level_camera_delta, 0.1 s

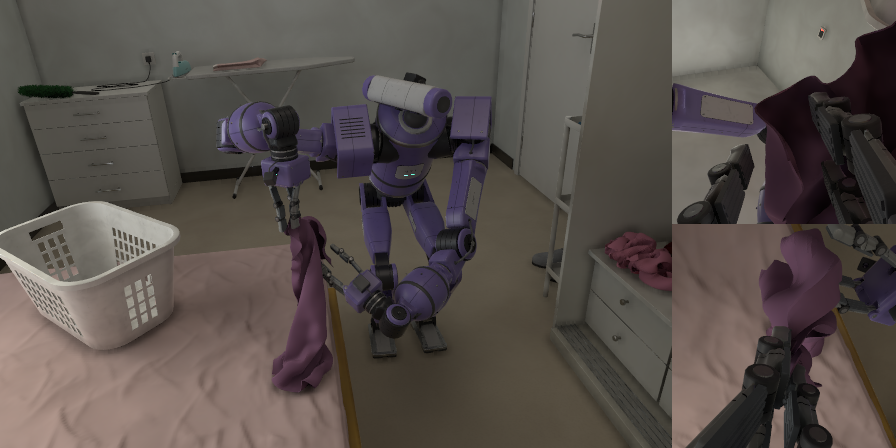R -146 535 1148, 0 100 0, 82 0 -57, 4. L -68 682 1207, -66 -44 61, -75 42 -51, 51. Camera 1375, -3 43 90, 100 7 0

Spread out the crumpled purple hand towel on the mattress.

R500500500500500500496 L486490512500500500500
